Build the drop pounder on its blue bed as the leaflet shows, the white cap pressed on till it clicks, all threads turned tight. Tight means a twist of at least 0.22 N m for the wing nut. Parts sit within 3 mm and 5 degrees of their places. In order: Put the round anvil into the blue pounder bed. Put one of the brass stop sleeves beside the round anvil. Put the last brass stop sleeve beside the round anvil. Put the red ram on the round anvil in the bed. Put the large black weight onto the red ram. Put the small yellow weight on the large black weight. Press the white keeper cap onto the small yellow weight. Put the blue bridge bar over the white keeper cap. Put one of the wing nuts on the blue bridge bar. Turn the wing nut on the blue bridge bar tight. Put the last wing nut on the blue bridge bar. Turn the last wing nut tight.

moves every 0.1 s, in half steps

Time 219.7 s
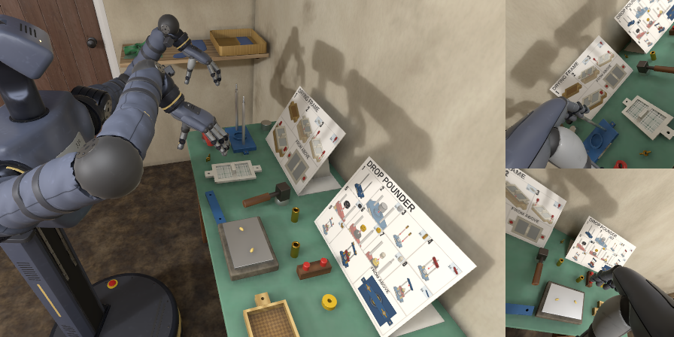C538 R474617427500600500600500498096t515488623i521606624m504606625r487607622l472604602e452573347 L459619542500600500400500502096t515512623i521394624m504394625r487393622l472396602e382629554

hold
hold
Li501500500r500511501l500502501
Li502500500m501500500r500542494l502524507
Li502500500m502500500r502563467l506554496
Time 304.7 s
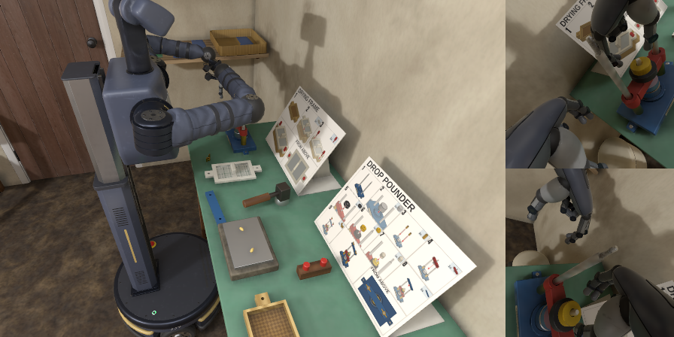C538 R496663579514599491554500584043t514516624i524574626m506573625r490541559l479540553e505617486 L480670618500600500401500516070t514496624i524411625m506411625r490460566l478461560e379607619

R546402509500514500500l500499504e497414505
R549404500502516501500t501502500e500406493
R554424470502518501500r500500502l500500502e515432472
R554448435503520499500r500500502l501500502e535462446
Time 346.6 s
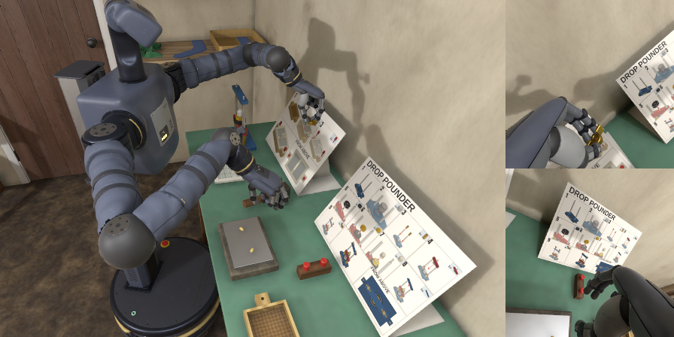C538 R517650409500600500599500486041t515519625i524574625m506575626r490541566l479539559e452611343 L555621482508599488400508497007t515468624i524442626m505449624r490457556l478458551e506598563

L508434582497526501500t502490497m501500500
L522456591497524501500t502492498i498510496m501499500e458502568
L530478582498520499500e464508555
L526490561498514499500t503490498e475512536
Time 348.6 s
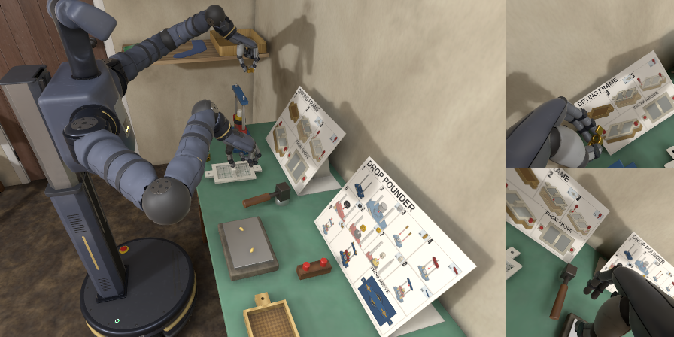C538 R499650454500600500597500524041t515519625i524574625m506575626r490541566l479539559e464610368 L504610558512599488403509480009t516469625i524442626m506447625r490458559l478459553e414600604

B492501512
R508504495 L510504495
hold
hold
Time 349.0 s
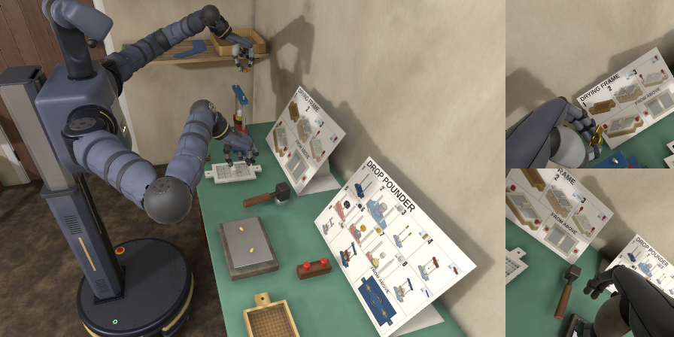C538 R497650456500600500596500526041t515519625i524574625m506575626r490541566l479539559e464610369 L499611560512599488403509477009t516469625i524442626m506447625r490458559l478459553e410599604

hold
hold
R498500499
hold
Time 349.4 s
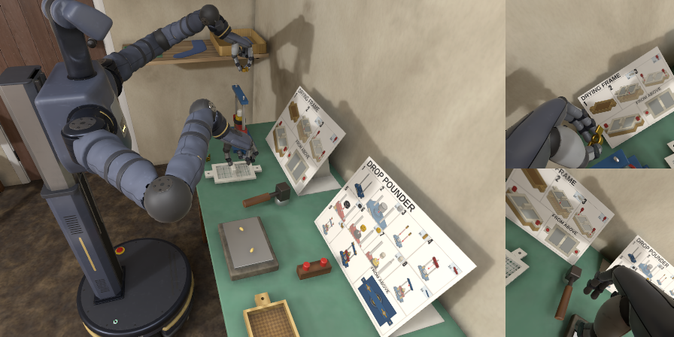C538 R497650457500600500596500527041t515519625i524574625m506575626r490541566l479539559e464610369 L498611560512599488403509476009t516469625i524442626m506447625r490458559l478459553e410599604

hold
hold
L497526501 B500500500
L498558503
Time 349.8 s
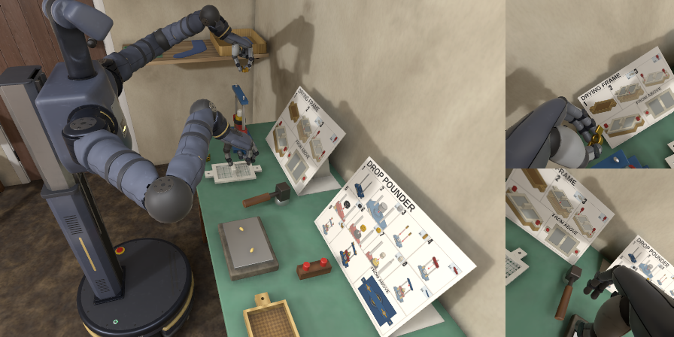C538 R497650457500600500596500527041t515519625i524574625m506575626r490541566l479539559e464610369 L499613560512599488403509476009t516469625i524442626m506447625r490458559l478459553e409600604

L498584503
L498594503
L498586503
L498564503
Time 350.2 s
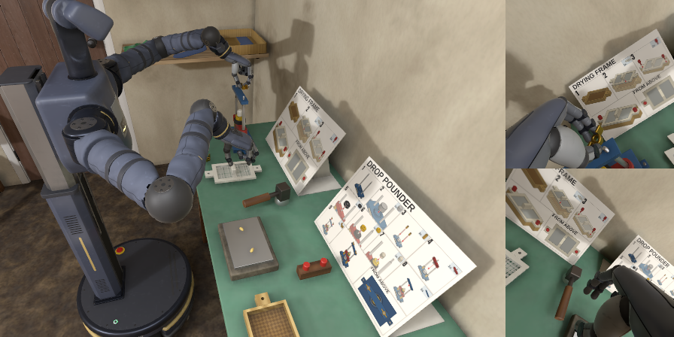C538 R497650457500600500596500527041t515519625i524574625m506575626r490541566l479539559e464610369 L498629561511599488403508476009t516469625i524442626m506447625r490458559l478459553e406609607

L497534501
L498512499
Lt501493499i499507498
hold
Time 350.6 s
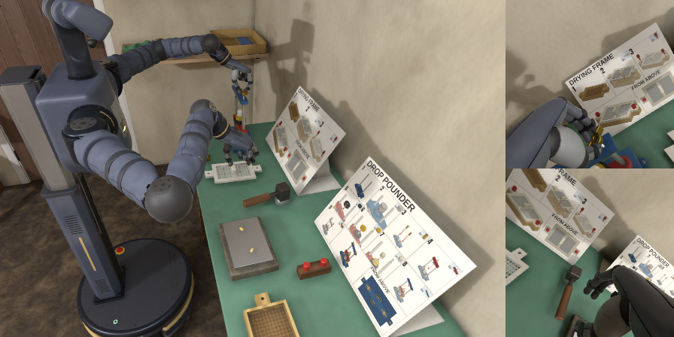C538 R497650457500600500596500527041t515519625i524574625m506575626r490541566l479539559e464610369 L498636561512599488403509476009t516469625i524442626m506447625r490458559l478459553e405611608

L500500500499500502500
L504504505494500513500e510490495
L506510509491500523500
L506514506493500519500
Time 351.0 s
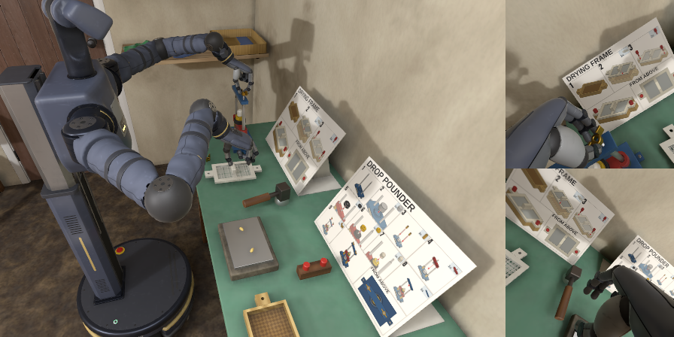C538 R497650457500600500596500527041t515519625i524574625m506575626r490541566l479539559e464610369 L498637562503599485403500476009t515469625i524442626m506447625r490458559l478459553e407610606

L503516502495500511500
L500514500
L497514501
hold
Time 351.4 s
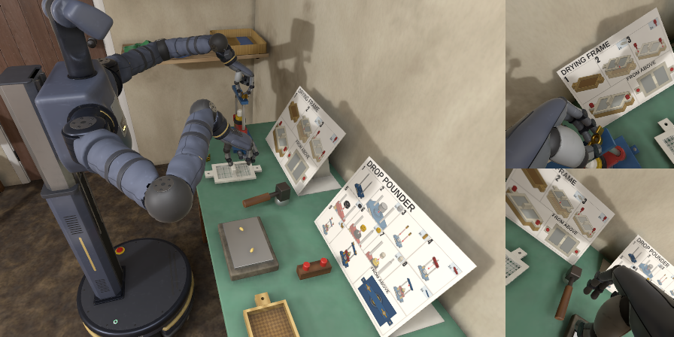C538 R497650457500600500596500527041t515519625i524574625m506575626r490541566l479539559e464610369 L499640562498598483403494476009t515469625i524443626m506447625r490458559l478459553e408611606

L500504500
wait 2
Lt502494498i499504498
Lt501498500i500502500
Lt500501500i500499500m500499500
Lt500502500i500498500m500497500
Lt500503500i500497500m500496500
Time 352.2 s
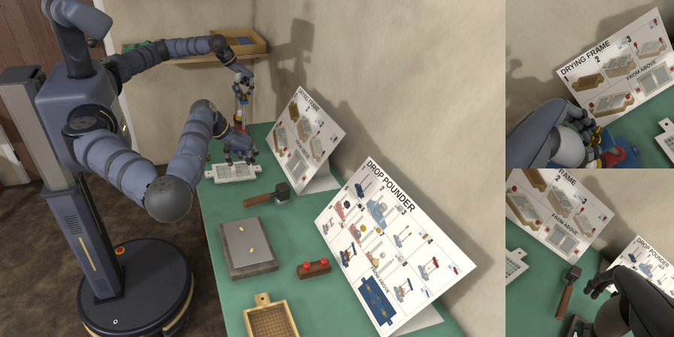C538 R497650457500600500596500527041t515519625i524574625m506575626r490541566l479539559e464610369 L499641562498599483403494476012t514471625i524441626m506446624r490458559l478459553e408611606

Lt500504500i500496500m500495500
Lt500506499i499491499m500489500r500501503l500501502
Lt501502499i499493499r500502503l500501504
Lt501500500m500493501r500502504
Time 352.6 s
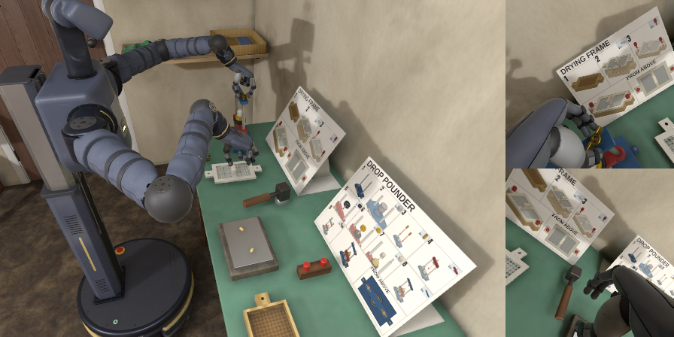C538 R497650457500600500596500527041t515519625i524574625m506575626r490541566l479539559e464610369 L499641562498599483403494476026t515476625i524434625m506436624r490459561l478460555e408611606

Lt500498500i500499500m500497501r500501503l500500503
L500500500502500501500t500502500i500496500m500495501
L501500498506500499500t500507500i500492500m500491500r500500502l500500502
L503500499510500499500
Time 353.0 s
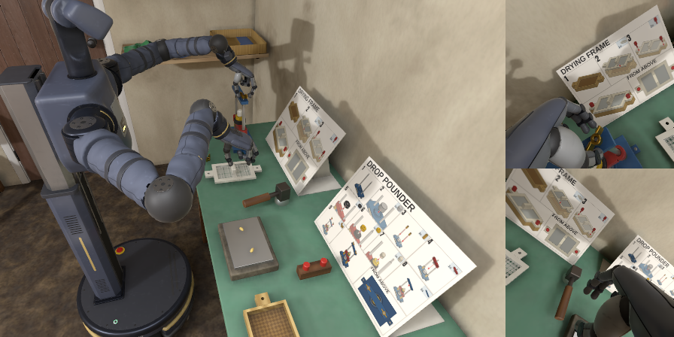C538 R497650457500600500596500527041t515519625i524574625m506575626r490541566l479539559e464610369 L499641562498599484403494476030t515476625i524430625m506431626r490461564l478460558e408611606

L506500506512500500500r500499502l501500501
L509498512512500500500l501501501
L513498517511500497500
L516498519511500497500
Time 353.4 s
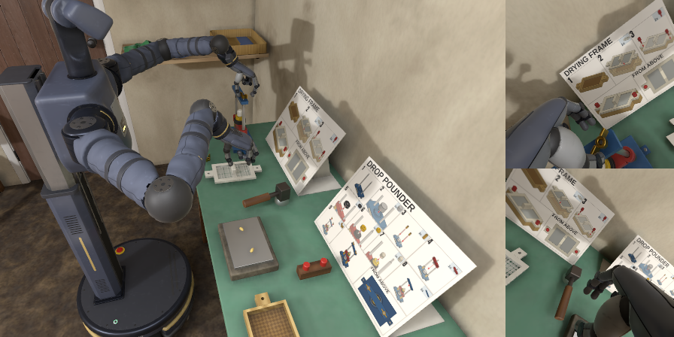C538 R497650457500600500596500527041t515519625i524574625m506575626r490541566l479539559e464610369 L500641564499600492403497476042t515482625i524425625m506425625r490460566l479461559e410610605

L520500517513500498500
L523500512510500499500t498497499
L527500505507500500500t498496499
L529502499t498495499
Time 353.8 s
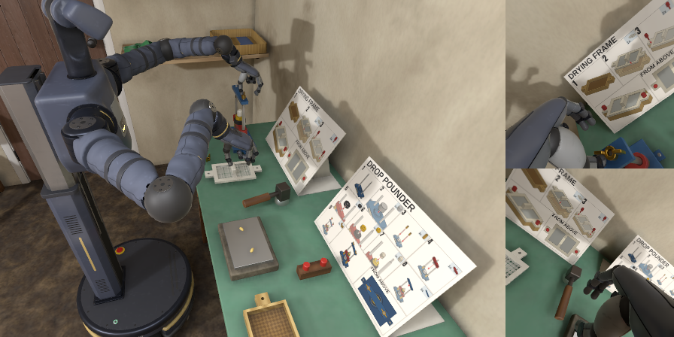C538 R497650457500600500596500527041t515519625i524574625m506575626r490541566l479539559e464610369 L505641567500600500403500476046t515485625i524424625m506425625r490460566l479461560e414609603

L525502490t499494499
L520500482t500494499
L515500476t502494500
L507500474e512494491
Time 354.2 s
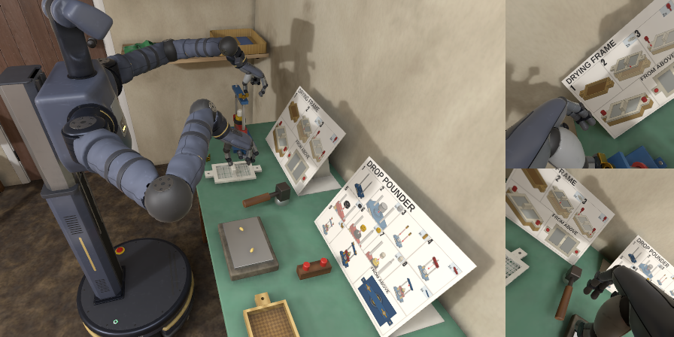C538 R497650457500600500596500527041t515519625i524574625m506575626r490541566l479539559e464610369 L509641565500600500403500476042t511482624i524424625m506425625r490460566l479461560e418609600

L499500471t504496500e509492494
L492498471t505498500
L482500475t506500500
L477502481t506503501
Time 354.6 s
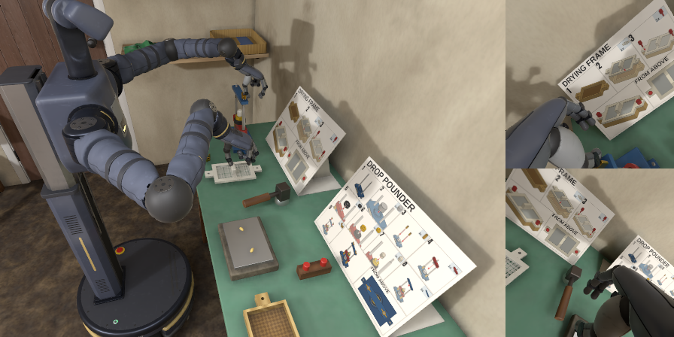C538 R497650457500600500596500527041t515519625i524574625m506575626r490541566l479539559e464610369 L508640560500600500403500476036t514475623i524424625m506425625r490460566l479461560e419608599

L471502489t505505501
L471502498t503507501
L471502508t500507501
L476500516t498507501
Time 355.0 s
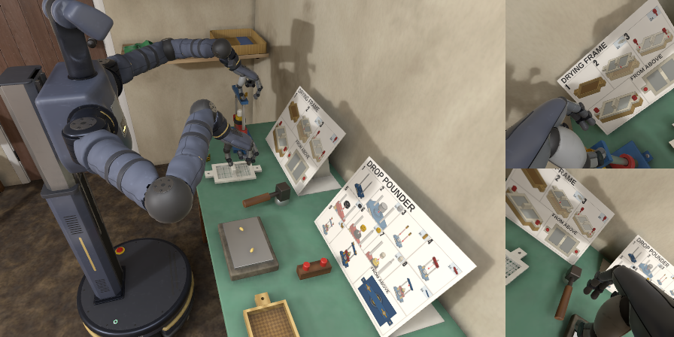C538 R497650457500600500596500527041t515519625i524574625m506575626r490541566l479539559e464610369 L503641559500600500403500476039t519479624i524424625m506425625r490460566l479461560e416609602

L484500523t497506500
L490500527t496505500
L499500528
L507500528t495502500
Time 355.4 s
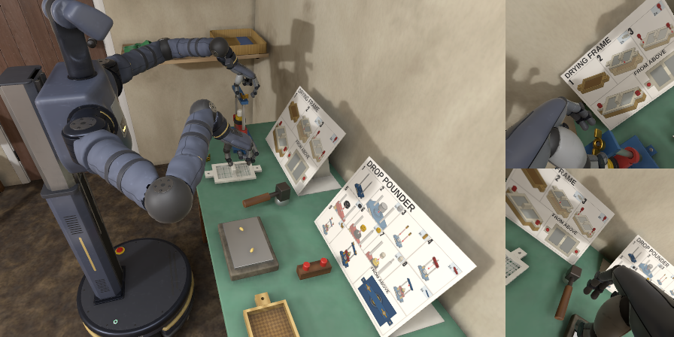C538 R497650456500600500596500527041t515519625i524574625m506575626r490541566l479539559e464610369 L501641564500600500403500476045t519485625i524424625m506425625r490460566l479461560e412609604

L514500523t495500500
L522500518t495498500
L526500511t495496499
L527500502t496494499
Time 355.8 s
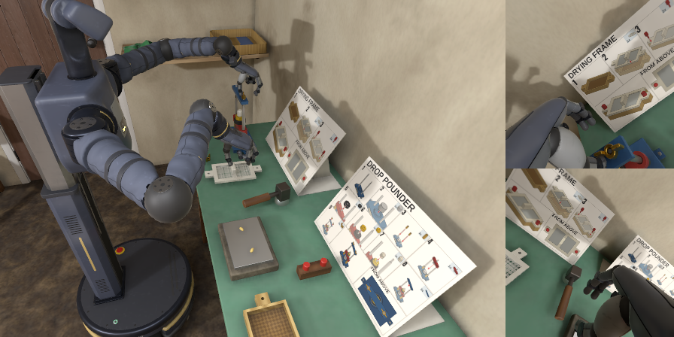C538 R497650457500600500596500527041t515519625i524574625m506575626r490541566l479539559e464610369 L505641568500600500403500476048t514487625i524424625m506425625r490460566l479461560e413609603

L526500492t498493499
L524500484t500493500
L517500480t502493500
L511498474t503493500e512492491
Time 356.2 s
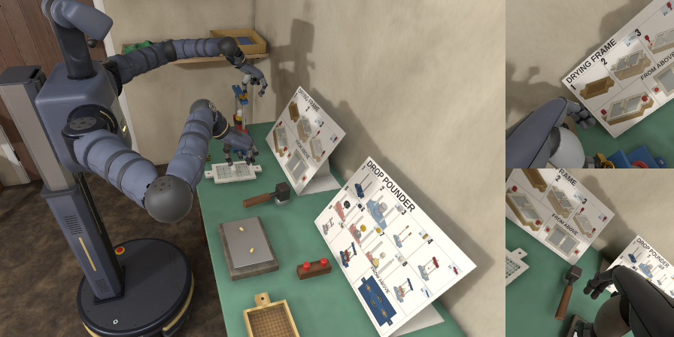C538 R497650457500600500596500527041t515519625i524574625m506575626r490541566l479539559e464610369 L509641565500600500403500476043t510483624i524424625m506425625r490460566l479461560e418609600

L504498474t504494500
L496500472t506496500
L486502473t506498500
L480502476t507501500
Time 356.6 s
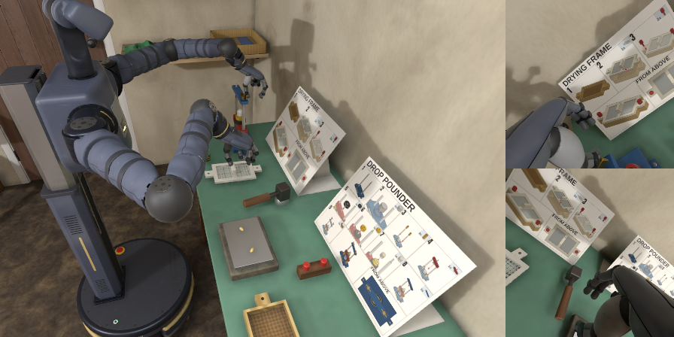C538 R497650457500600500596500527041t515519625i524574625m506575626r490541566l479539559e464610369 L509641560500600500403500476036t512475624i524424625m506425625r490460566l479461560e419608599

L474502484500500500500t506504500
L471502494t504506501
L472502504t502508501
L474502512t500508501
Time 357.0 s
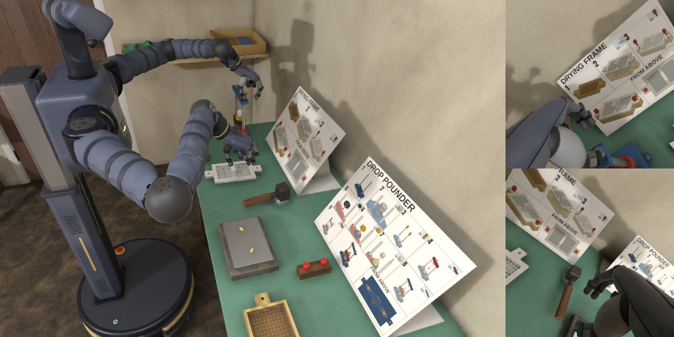C538 R497650457500600500596500527041t515519625i524574625m506575626r490541566l479539559e464610369 L504641558500600500403500476037t519476624i524424625m506425625r490460566l479461560e416609601

L479500520t498507501
L485500524t497506500
L495500527t496504500
L502500527t495503500
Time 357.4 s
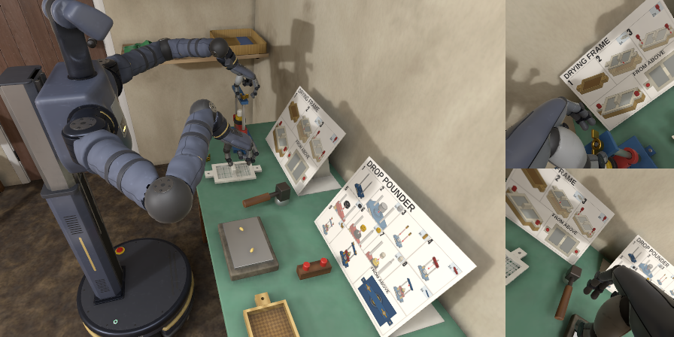C538 R497650456500600500596500527041t515519625i524574625m506575626r490541566l479539559e464610369 L501641563500600500403500476044t519484624i524424625m506425625r490460566l479461560e412609604

L512500526
L517500522t494499500
L522500514t495497500
L526500507t496495499
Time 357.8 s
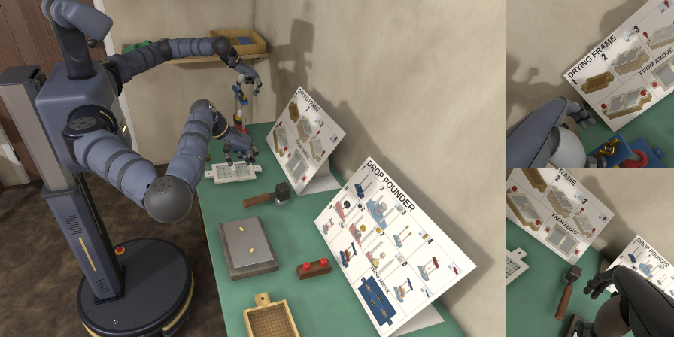C538 R497650457500600500596500527041t515519625i524574625m506575626r490541566l479539559e464610369 L503641567500600500403500476048t515487625i524424625m506425625r490460566l479461560e413610604

L527500498t497494499
L525500490t499493499
L520500482t500493500e523492486
L516500477t502493500e516490489
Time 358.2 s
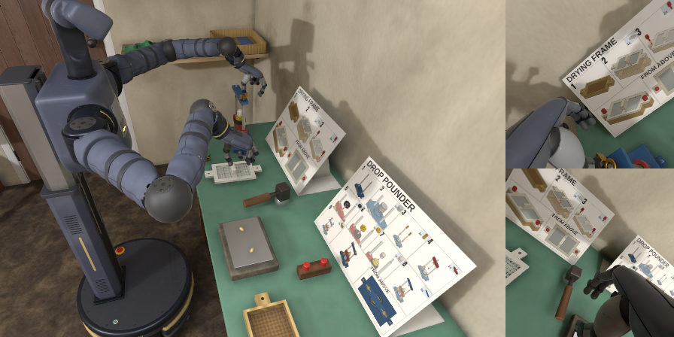C538 R497650457500600500596500527041t515519625i524574625m506575626r490541566l479539559e464610369 L509641566500600500403500476045t511485624i524424625m506425625r490460566l479461560e417609601

L508498475t504493500
L501500472
L492500471t506496500
L483502473t507499500
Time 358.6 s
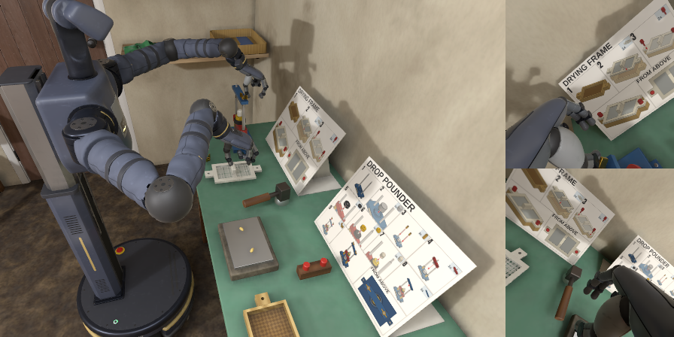C538 R497650457500600500596500527041t515519625i524574625m506575626r490541566l479539559e464611369 L509641561500600500403500476037t511476624i524424625m506425625r490460566l479461560e419608599

L476502478500506500500t507502500
L472502485500512500500t505505501
L472502497500514500500t503507501
L474500505500514500500t501508501
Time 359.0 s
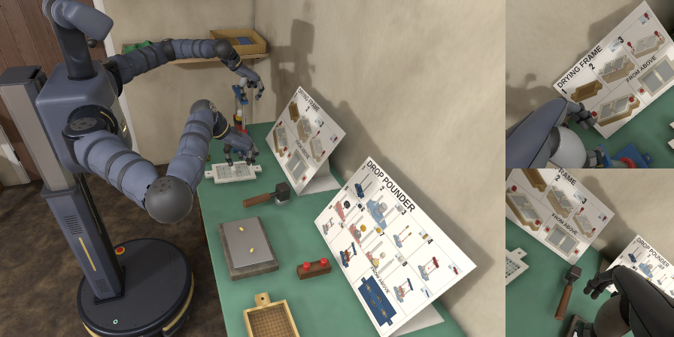C538 R497650456500600500596500527041t515519625i524574625m506575626r490541566l479539559e464611369 L504641558501600501401501483036t518476624i524424625m506425625r490460566l479461560e416609601

L477500511499514502500t499508501
L482500517500514500500t497507501
L491500523500516500500t496506500
L499500525500516500500t496504500
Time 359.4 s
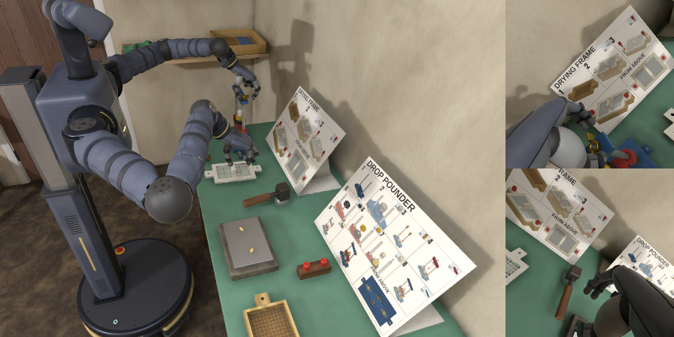C538 R497650456500600500596500527041t515519625i524574625m506575626r490541566l479539559e464611369 L501641561500600501400500494043t519483625i524424625m506425625r490460566l479461560e411610604

L507500523500514500500t495502500
L515500521498514499500
L521500515500514500500t495499499
L524500510500514500500t495498499
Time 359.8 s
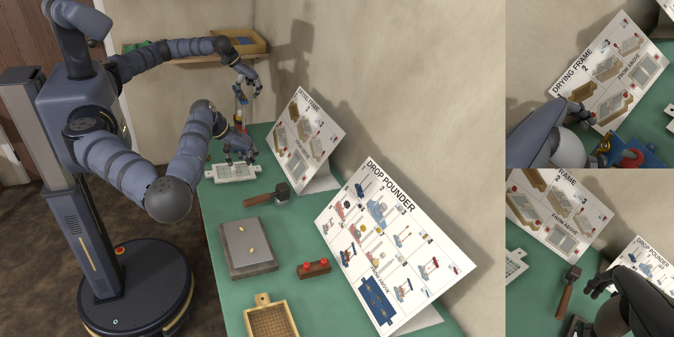C538 R497650457500600500596500527041t515519625i524574625m506575626r490541566l479539559e464611369 L503641565500600500400500505047t516487625i524424625m506425625r490460566l479461560e410611605

L528500501500514500500t495496499
L527500491500516500500t497495500
L523500481500516500500t498494500
L519500477500514500500t500493500
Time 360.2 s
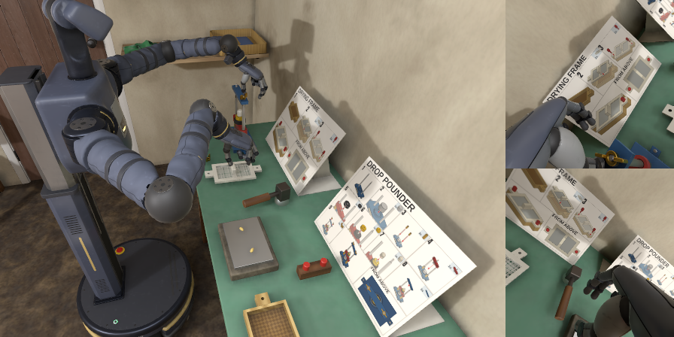C538 R497650457500600500596500527041t515519625i524574625m506575626r490541566l479539559e464611369 L508641564500600500401500514047t512487624i524424625m506425625r490460566l479461560e415611602

L511500471500514500500t501492499
L503500469500514500500t503492499
L494500468498514499500
L489500472498514499500t505495500e501498503
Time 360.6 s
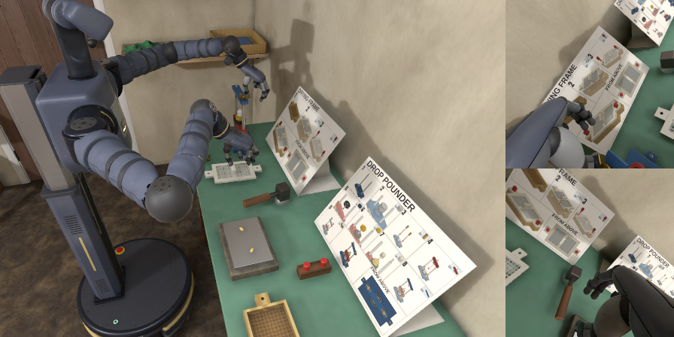C538 R497650457500600500596500527041t515519625i524574625m506575626r490541566l479539559e464611369 L509641558500600500403500526040t511480623i524424625m506425625r490460566l479461560e417612601

L490500482e497496501
L494500491500502500500t506500501e500498500
Lt506502501e500498500
Lt505503501
